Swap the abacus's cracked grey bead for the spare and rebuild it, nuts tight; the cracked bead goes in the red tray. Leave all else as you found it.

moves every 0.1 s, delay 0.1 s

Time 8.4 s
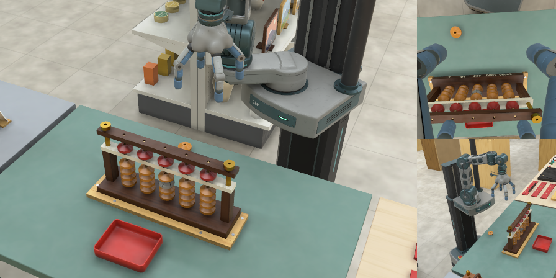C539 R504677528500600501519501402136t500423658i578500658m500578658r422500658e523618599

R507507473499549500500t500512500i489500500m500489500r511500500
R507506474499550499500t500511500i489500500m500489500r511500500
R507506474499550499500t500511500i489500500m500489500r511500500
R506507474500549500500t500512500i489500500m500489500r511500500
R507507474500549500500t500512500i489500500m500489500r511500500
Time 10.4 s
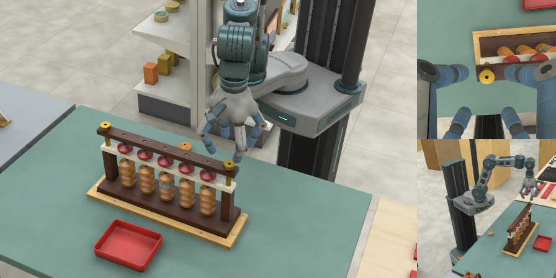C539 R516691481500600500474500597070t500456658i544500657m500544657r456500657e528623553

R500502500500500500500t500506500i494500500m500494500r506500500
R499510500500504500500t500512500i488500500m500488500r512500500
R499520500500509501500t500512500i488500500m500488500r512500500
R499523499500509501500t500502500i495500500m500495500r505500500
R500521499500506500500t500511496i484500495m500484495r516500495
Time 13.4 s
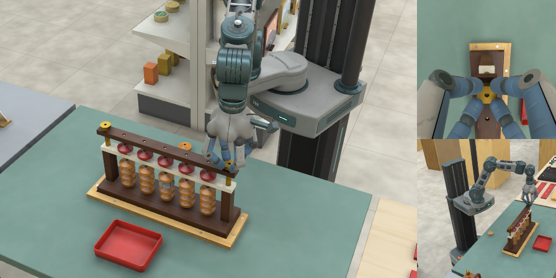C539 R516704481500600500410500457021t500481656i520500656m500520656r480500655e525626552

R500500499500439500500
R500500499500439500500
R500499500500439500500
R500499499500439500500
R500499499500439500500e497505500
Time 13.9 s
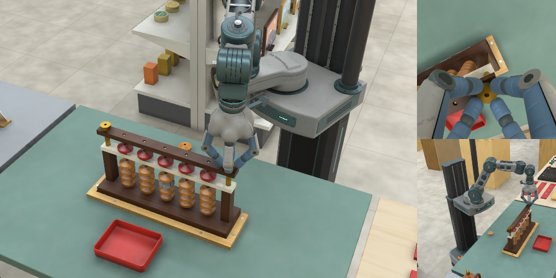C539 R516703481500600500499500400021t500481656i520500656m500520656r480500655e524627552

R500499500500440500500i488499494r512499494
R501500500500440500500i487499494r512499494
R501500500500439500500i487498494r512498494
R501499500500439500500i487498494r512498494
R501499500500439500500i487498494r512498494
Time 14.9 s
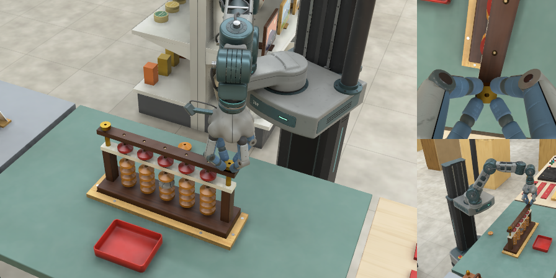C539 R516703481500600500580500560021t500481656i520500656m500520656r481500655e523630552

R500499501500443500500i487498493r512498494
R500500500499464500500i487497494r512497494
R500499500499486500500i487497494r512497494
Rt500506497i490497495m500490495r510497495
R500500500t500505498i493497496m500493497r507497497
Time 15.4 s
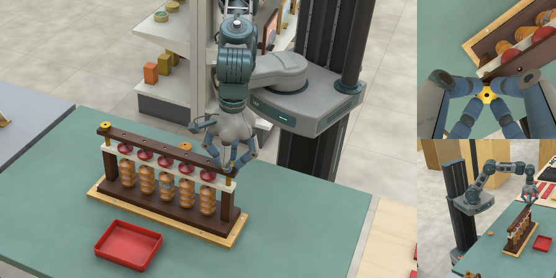C539 R516703481500600500527500596021t500481656i520500656m500520656r481500655e522631553

R500500500500501500500t500504499i494498498m500495498r505498498
R500500500500504500500t500501499i498499499m500498499r502499499
R500500500500511500500t500499500i501500500m500501500r499500500
R500500500500530500500t500498500i501500500m500501500r498500500
R500500500500549500500i501500500
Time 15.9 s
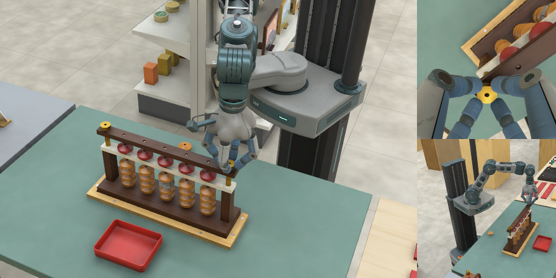C539 R516703481500600500539500592024t500479656i522500656m500522656r479500656e522631553

R500500500500559500500
R500500500500561500500
R500500500500561500500t500501499e500501499
R500500500500561500500r501500499
R500500501500561500500r501500500
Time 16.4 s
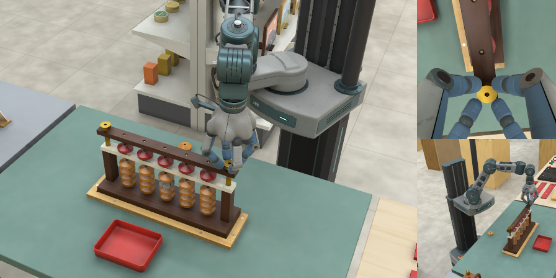C539 R516703481500600500599500510026t500478656i523500656m500523656r478500656e523630552

R500500500500561500500
R501500500500561500500i499500499r501500500
R500500500500561500500
R500500500500561499500
R500500500500561499500
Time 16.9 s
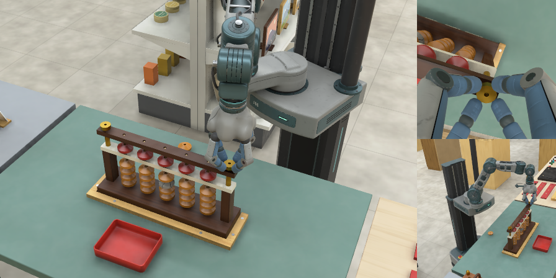C539 R516703481500600500553500415026t500478656i523500656m500523656r478500656e524628552

R500500500500560500500i498500500
R500500500500561500500e500500500
R500500500500561500500i499500500
R500500500500561500500
R501500499500561500500
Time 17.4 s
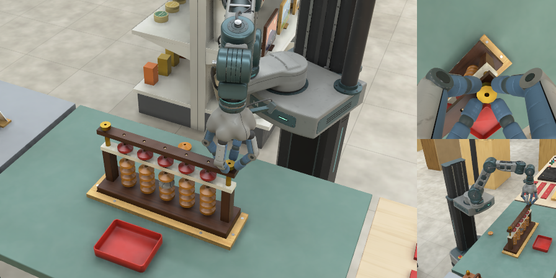C539 R516703481500600500447500415026t500478656i522500656m500523656r478500656e524628552

R500500500500561500500r501500499
R500501500499561500500m500499499
R500501500499561500500r502500499
R500500500500561500500
R500500500500561500500
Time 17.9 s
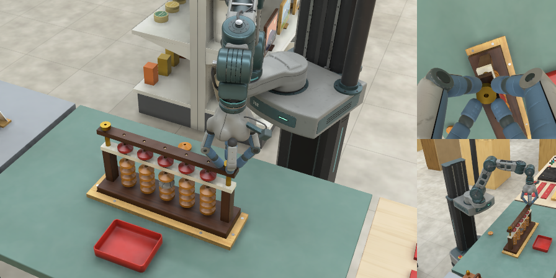C539 R516704481500600500401500510025t500478656i522500656m500522656r478500655e526626552

R500500500500561500500e500499500
R500500500500561500500
R500500500500561500500m500499500r502500499
R500500500500557500500
R500500500500536500500
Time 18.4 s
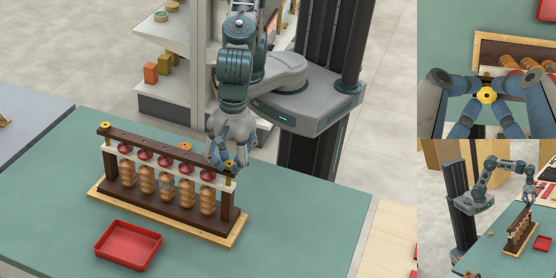C539 R516704481500600500465500594026t500478656i522500656m500523656r478500655e527625551

hold
R500500500500502500500r503500499
hold
Rm500498499
Rt500498501i501500501m500500501r498500501
R500500500500498500500t500501500i496500499m500496499r502500500
R500500500500496500500t500504498i491500496m500491496r507500497
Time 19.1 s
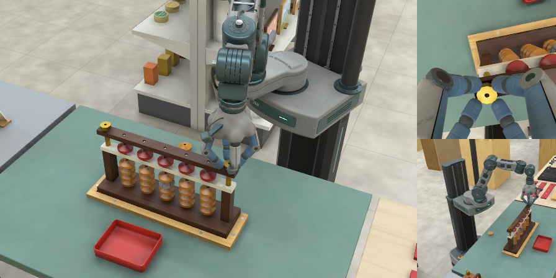C539 R516703481500600500485500599027t500477656i523500656m500523657r478500656e527624551

R500500500500495500500t500507497i489500495m500488494r511500495
R500500500500491500500t500505498i491500496m500490496r509500496
R500500500500473500500m500491496
R500500500500452500500r508500497
R500500500500441500500i491500496m500490496
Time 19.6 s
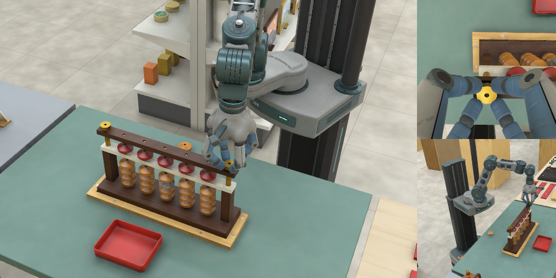C539 R516704481500600500456500590023t500479655i521500656m500521656r479500655e527625551

R500500500500439500500t500505498i489500495m500489495r510500496
R500500500500439500500t500507497i487500494m500487494r512500494
R500500500500439500500i486500494m500486494r513500494e495504503
R500500500500439500500
R500500500500439499500i487500494m500486493
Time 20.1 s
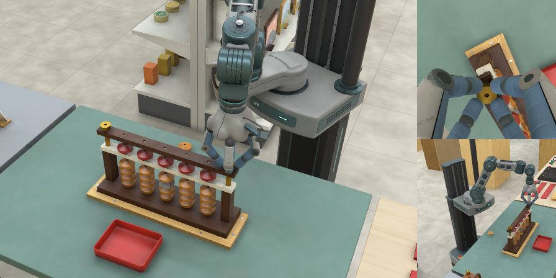C539 R516703481500600500400500501022t500480655i520500655m500521656r480500655e526626552

R500500500500439499500m500487494
R500500500500439500500
R500500500500439500500
R500500500500439500500
R500500500500439500500
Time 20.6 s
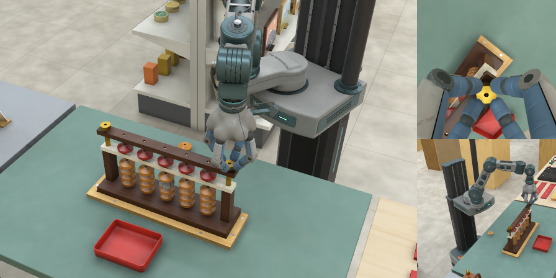C539 R516703481500600500456500410021t500480655i520500656m500520656r480500655e524627552

R500500500500439500500
R500500500500439500500
R500500500500439500500e497505500
R500500500500439500500
R500500500500439500500
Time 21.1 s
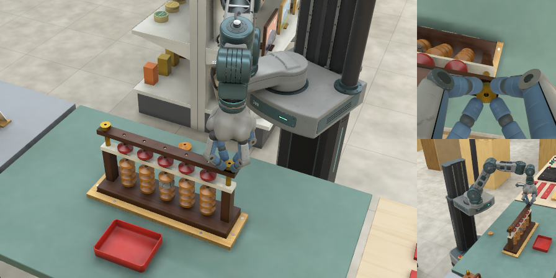C539 R516703481500600500561500421021t500480655i520500656m500520656r480500655e523628552

R500501500500440500500
R500500500500440500500
R500500500500439500500
R500501500500439500500
R500500500500439500500
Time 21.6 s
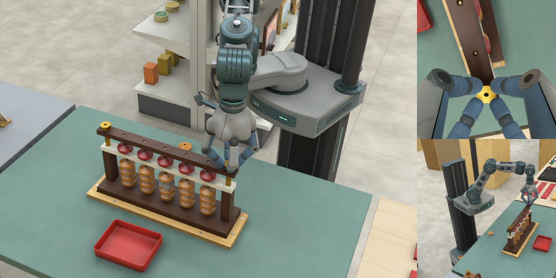C539 R516703481500600500598500519021t500480655i520500656m500520656r480500655e523629552

R500500500500439500500
R500501500499439500500
R500501500499443500500e498504502
R500500500500464500500
R500501500500486500500
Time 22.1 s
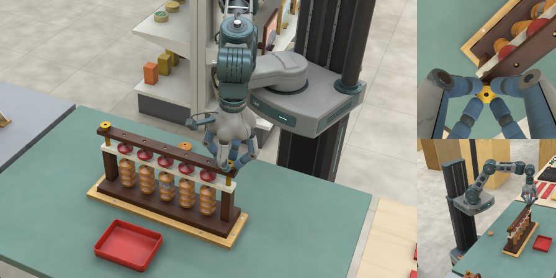C539 R516703481500600500532500595021t500480655i520500656m500520656r480500655e522630553

hold
hold
R500501499500504500500t500505498i490499495m500491496r509499496
R500501499500512500500t500502500i497500499m500497499r503500499
R500501500500531500500t500499500i501500500m500501500r499500500
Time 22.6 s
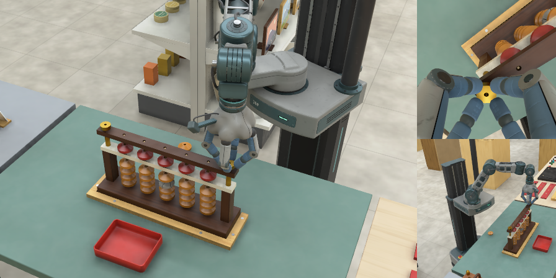C539 R516703481500600500530500595021t500480655i520500656m500520656r480500655e522631553

R500501500500550500500
R500501500500560500500
R500501500500562500500
R500501500500561500500
R500501500501561500500
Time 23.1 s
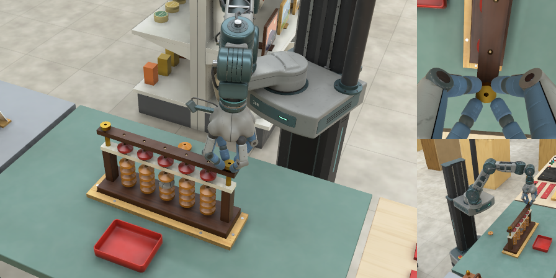C539 R516703481500600500595500532024t500478656i522500656m500521656r479500655e523630553

R500501500501561500500e499503498
R500501500500561500500
R500500500500561500500
R500500500500561500500
R500501500500561500500
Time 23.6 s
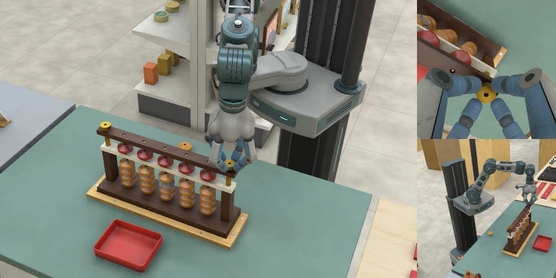C539 R516703481500600501570501429025t500478656i522500656m500522656r478500655e523629552

R500500500500561500500m500498499r502500499
R500500500500561500500i498500499
R500501500500561500500
R500500500499561500500t500501499
R500500500500561500500
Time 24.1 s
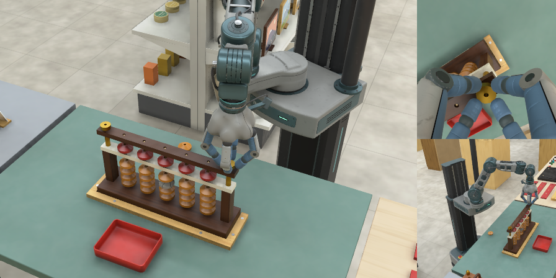C539 R516703481500600500467500406025t500478656i522500656m500521656r478500655e524628552

R500500500500561500500
R500500500500561500500t500502500r503500499
R500500500499561500500m500498499
R500500500499560500500e500500501
R500500500500560500500
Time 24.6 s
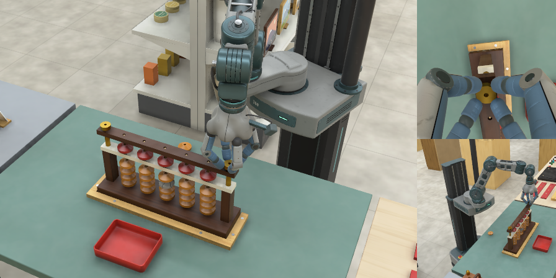C539 R516703481500600500401500488024t500478656i522500656m500521656r478500655e525626552

R500501500500561500500
R500501500500562500500m500497499
R500500500500561500500t500501499
R500500500500561500500i498500499r503500499
R500501500500557500500
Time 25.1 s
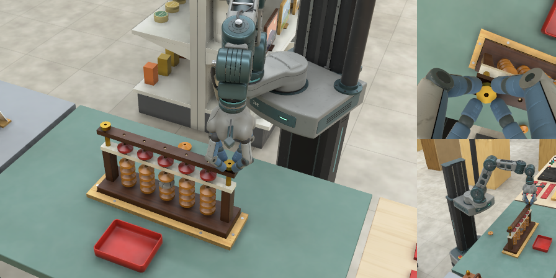C539 R516703481500600500445500584024t500478656i522500656m500521656r479500655e526625551

R501500500500536500500
R500500500500514500500
hold
Rr503500498
R500500500500499500500t500498501i500500501m500499500r500500501
R500500500500497500500t500501500i494500498m500494498r505500498
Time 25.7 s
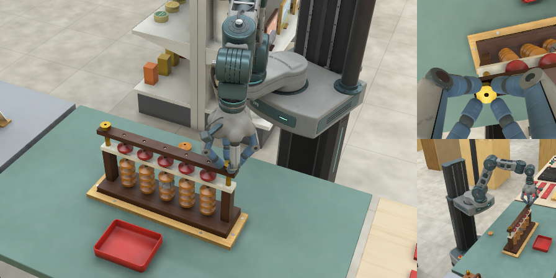C539 R516703481500600500486500599024t500478655i522500656m500521656r479500655e528624551

R500500500500496500500t500506497i488500494m500487494r512500495
R500501500500496500500t500508496i485500493m500485493r514500493
R500500499500492500500t500504498i492500496m500492496r508500496
R500500499500472500500t500502500r507500497
R500500499500451500500
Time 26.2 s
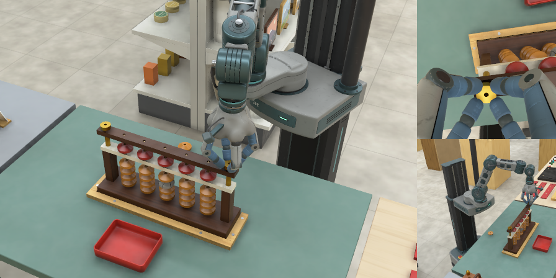C539 R516703481500600500478500597021t500479655i520500655m500520655r480500655e528624551

R500500500500441500500t500504499i491500496m500490495r509500496e494504502
R500501500499439500500t500505498i489500495m500489495r511500495
R500501500499439500500t500506497i488500494m500487494r513500494
R500501499500439500500
R501501499501439500500t500503498i492500496m500491496r508500496
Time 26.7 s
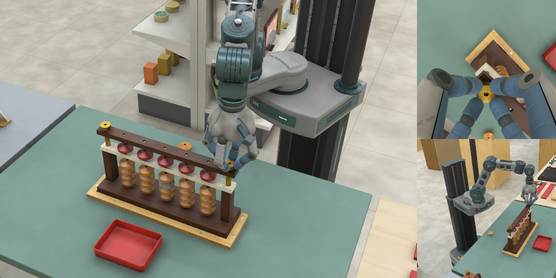C539 R516703481500600499406500533020t500480655i520500655m500519655r481500655e525626552

R501501500500439500500t500499501i498500500m500497499r502500499
R501501500500439500500t500498501i499500500m500498499
R501501500500439500500i499500500
R500502500501439500500
R500501500501439500500r502500499
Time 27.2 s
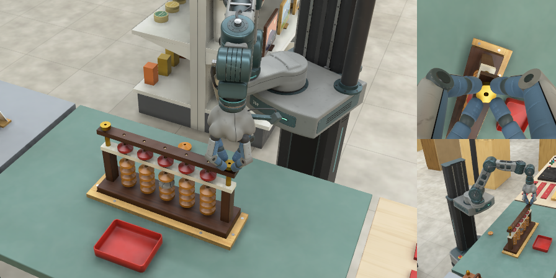C539 R516703481500600499428500430022t500478656i520500655m500520655r480500655e524627552

R501501500501439500500m500498499e497505500
R500501501500439500500
R500501501500439500500t500501500
R500501500500439500500
R500501500501439500500
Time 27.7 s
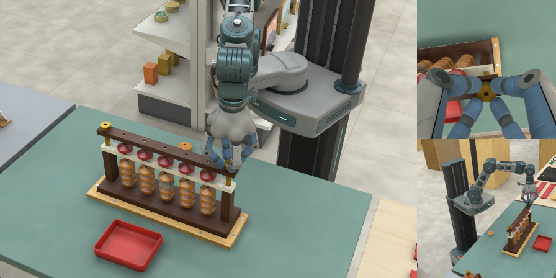C539 R516703481500600500531500405023t500478656i520500655m500519655r480500655e523628552

R500501501500439500500
R500501500500439500500
R500501500500439500500
R500501500500439500500
R499501500500439500500
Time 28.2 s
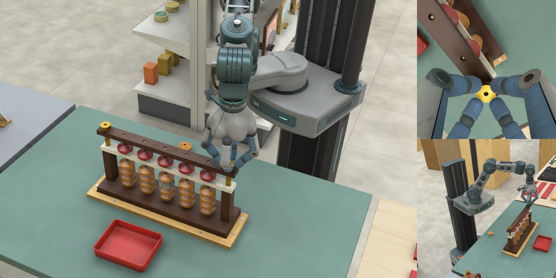C539 R516703481500600500599500486022t500478656i520500655m500519655r480500655e523629552

R499501500500439500500e498505501
R500501500500440500500
R499501500499440500500i497500499
R500501499499443500500
R500501500500463500500
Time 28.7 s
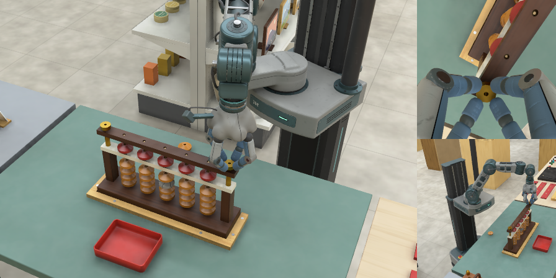C539 R516703481500600500556500583022t500478656i521500655m500519655r480500655e522631553

hold
hold
hold
R500500500500500500500
hold
hold
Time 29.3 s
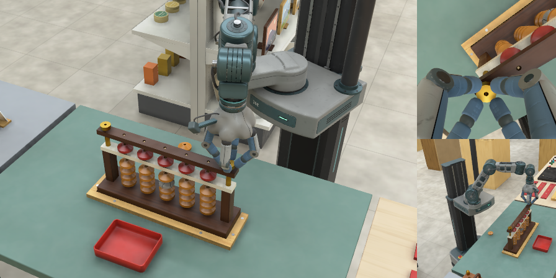C539 R516703481500600500526500596022t500478656i520500655m500519655r480500655e522631553

Rr502500500
R500501500500502500500i498500500m500499500r501500500
R500501499500505500500i499500500m500499500r501500500
R500501499500516500500t500499500i501500500m500501500r499500500
R500502499500537500500
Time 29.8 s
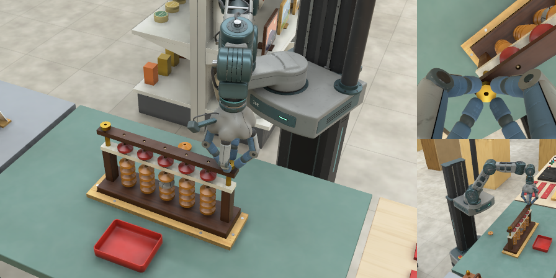C539 R516703481500600500532500595023t500478656i521500656m500520655r480500655e522631552

R500502500500554500500
R500501500500560501500
R500500500500561501500
R499500499500561500500i499500499r501500499
R499500500500561500500i498500499m500499499
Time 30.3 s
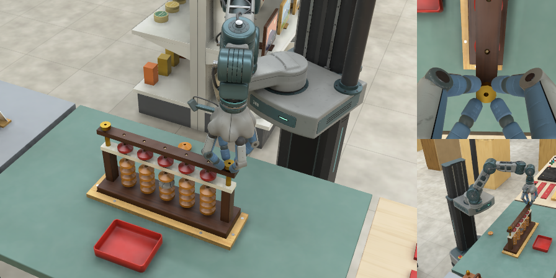C539 R516703481500600500597500526025t500477656i522500656m500521655r478500655e523629552

R499500500500561500500m500498499e499501500
R500500500500561500500r502500499
R500500500500561500500
R500501500500561500500i498500499
R500501500500561500500
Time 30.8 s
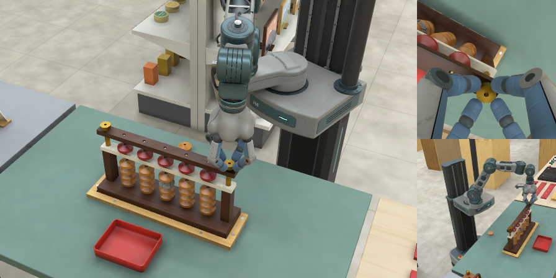C539 R516703481500600500566500424025t500477656i522500655m500521655r479500655e523629552

R499500501500561500500i499500500m500499500
R500500500500561500500r502500499
R500500500500561500500
R500500501500561500500
R500500501500561500500e500499501
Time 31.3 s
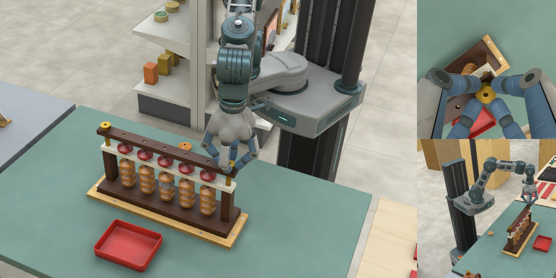C539 R516703481500600500461500408025t500477656i522500656m500521655r479500655e525627552

R500500500500561500500
R500500501500560500500r503500500
R501500500500560500500
R501500500499561500500i498500499m500498499
R500500500499561500500r503500499
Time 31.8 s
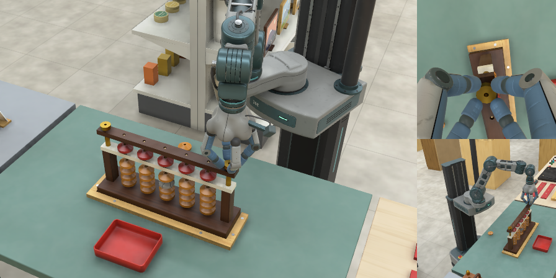C539 R516703481500600500400500494025t500477656i522500656m500521655r479500655e525626551

R500500500500561500500
R501500500500561500500
R500500500500561500500e502499500
R500500500500561500500
R500500499500552500500m500497499
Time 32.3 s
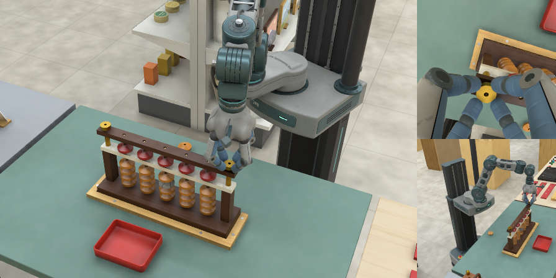C539 R516703481500600500451500587025t500477656i522500656m500521655r479500655e527624551

R501500499500529500500r503500498
hold
Rr502500498
Ri497500499
Rt500502501i503500501m500504502r495500502
R500500499500498500500r494500503
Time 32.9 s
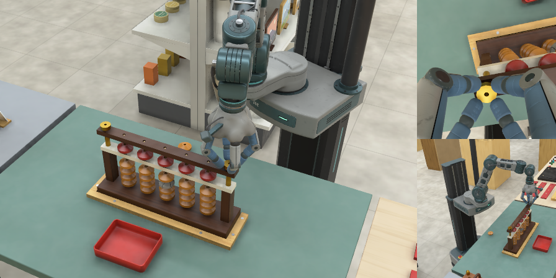C539 R516703481500600500485500599025t500477656i522500656m500521655r480500654e528624551

R500500500500496500500t500502501i504500502m500504502r494500503
R500501500500495500500t500504501
R499500501500486500500
R500500500500466500500t500501499i498500499m500498499r502500499
R500500501500448500500t500505496i491500496m500491496r509500496
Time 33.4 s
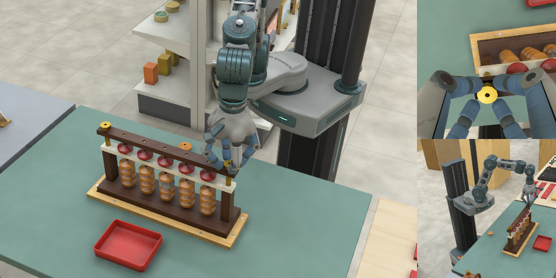C539 R516703481500600500474500597026t500480658i526500658m500525657r474500657e528624551

R500500501500440500500t500509494i484500493m500484493r516500493
R499499501500439500500t500511494i483500492m500483492r517500492
R499499500500439500500i486500494r512500495e494504502
R500499500500439500500i487500494r511500495
R499499500500439500500
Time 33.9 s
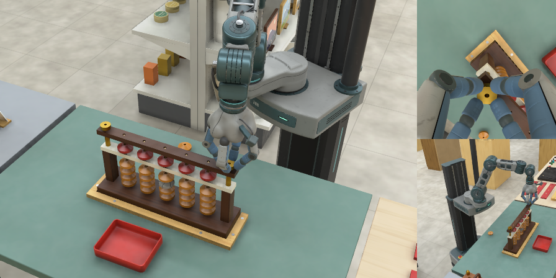C539 R516704481500600500404500527021t500481656i520500655m500521656r480500655e526625551

R499499500500439500500
R499499500500439499500
R499499500500439499500
R500499499500439500500
R500499499500439500500
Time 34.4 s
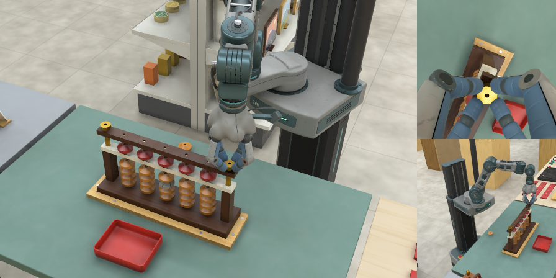C539 R516703481500600500434500425021t500481656i520500656m500521656r480500655e525627552

R500499499500439500500
R500499499500439500500
R500499499500439500500e497505501
R500499499500439500500
R500499499500439500500
